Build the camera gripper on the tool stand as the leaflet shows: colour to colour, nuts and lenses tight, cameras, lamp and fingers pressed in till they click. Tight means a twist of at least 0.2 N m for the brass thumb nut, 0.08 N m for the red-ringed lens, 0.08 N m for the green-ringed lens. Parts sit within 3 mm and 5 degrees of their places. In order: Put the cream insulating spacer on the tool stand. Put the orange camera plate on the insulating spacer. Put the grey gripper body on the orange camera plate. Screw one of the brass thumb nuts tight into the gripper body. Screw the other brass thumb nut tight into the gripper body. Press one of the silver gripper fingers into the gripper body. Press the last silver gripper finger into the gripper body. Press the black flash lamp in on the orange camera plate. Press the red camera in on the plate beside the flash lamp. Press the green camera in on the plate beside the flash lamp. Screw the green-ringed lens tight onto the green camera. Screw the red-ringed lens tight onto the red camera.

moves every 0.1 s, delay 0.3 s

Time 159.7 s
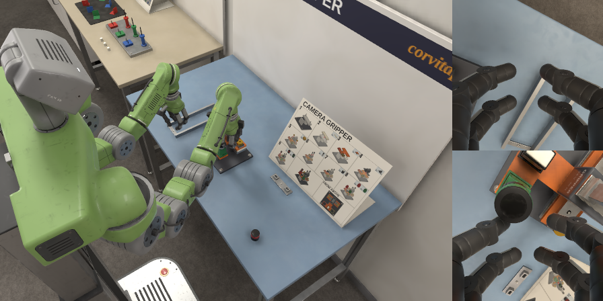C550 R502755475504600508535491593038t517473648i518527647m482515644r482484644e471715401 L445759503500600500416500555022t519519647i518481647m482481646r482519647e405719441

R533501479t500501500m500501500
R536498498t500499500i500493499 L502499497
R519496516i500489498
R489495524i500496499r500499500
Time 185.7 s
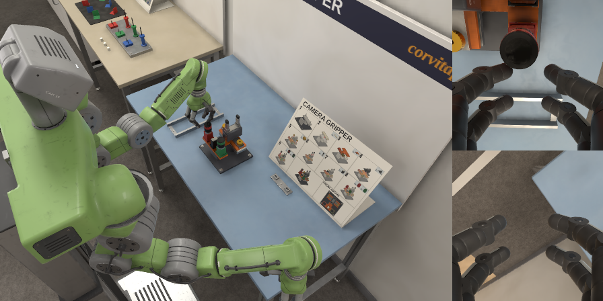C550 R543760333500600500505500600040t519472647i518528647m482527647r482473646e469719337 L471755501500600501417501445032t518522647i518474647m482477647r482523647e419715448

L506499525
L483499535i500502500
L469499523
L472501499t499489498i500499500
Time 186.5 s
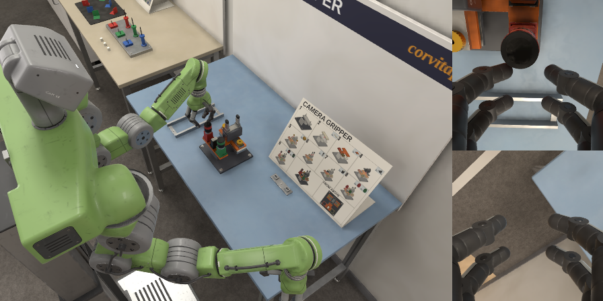C550 R543760333500600500505500600040t519472647i518528647m482527647r482473646e469719337 L471756502501600500416500445029t518522646i518477647m482477647r482523647e420715450

L507498525i500505499
L485500536
L481500531
L491501516t499488498i500499500
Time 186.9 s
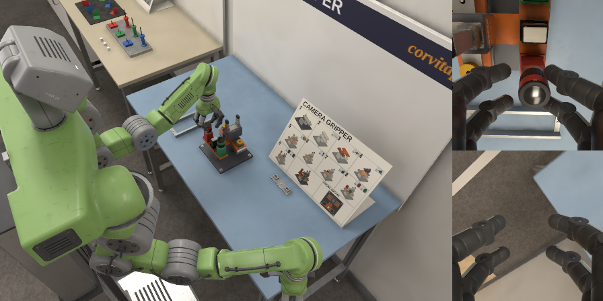C550 R543760332500600501505499600040t519472647i518528647m482527647r482473646e469719337 L481755497500600500416500445031t518524646i518477646m482477647r482523647e424715449

hold
Lt500499500
hold
hold
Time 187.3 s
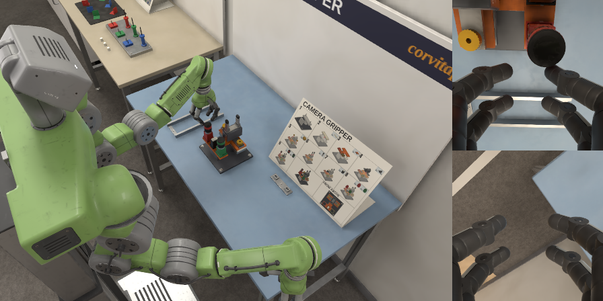C550 R543760333500600500505500600040t519472647i518528647m482527647r482473646e469719337 L476755507500600499416500445029t518523646i518477646m482477647r482523647e424714454

L498498498
L498499498
hold
Le500488499
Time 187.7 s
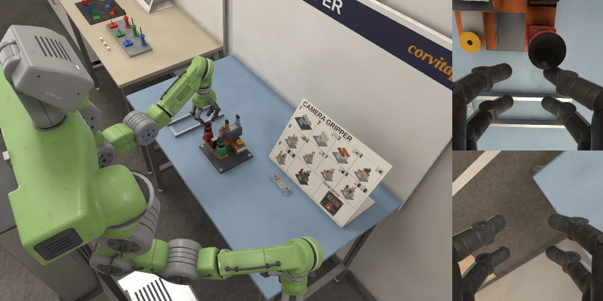C550 R543760332500600501505499600040t519472647i518528647m482527647r482473646e469719337 L477755506500600500416500445029t518522646i518477646m482477647r482523647e424715454

Le500488500
Le500490500
L499499499
Le501491500
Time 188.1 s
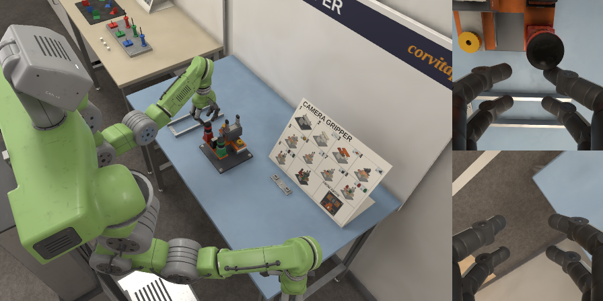C550 R543760333500600501505499600040t519472647i518528647m482527647r482473646e469719337 L476755506500600500416500445029t518522646i518477646m482477647r482523647e424714453

L496500498e499499499
L487500493e492504493
L484499484e488506487
L499498471e493502483
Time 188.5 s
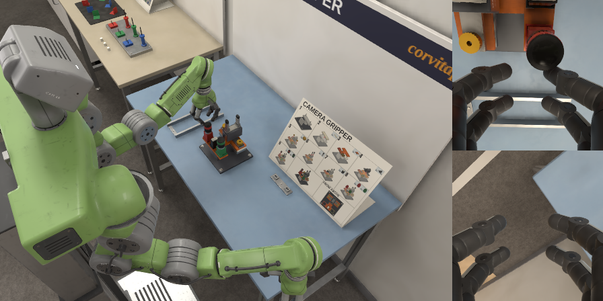C550 R543760333500600501505499600040t519472647i518528647m482527647r482473646e469719337 L476755506500600500416500445029t518522646i518477646m482477647r482523647e424713453

Re501500500 L517499465e503498485
L524501478499501501500i500506499
L517501502i500508499
L499499525i500503500
